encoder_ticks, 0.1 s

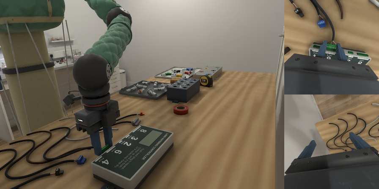R joints -6 32 -1 127 36 -115 21, 512 -386 205, 0 0 -100, 0 100 0, 110. L joints 54 -2 -79 53 -126 78 -118, 813 -202 41, 0 1 -100, -11 99 1, 30. Torso joints 943. Camera 1200 -470 339, -62 71 -32, 76 64 -6
1985,2417,2039,3494,2455,742,2292,110,2663,2023,1147,2656,610,2935,710,30,943

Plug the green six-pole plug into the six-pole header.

1986,2417,2039,3493,2455,742,2292,110,2665,2021,1148,2650,612,2933,706,20,943
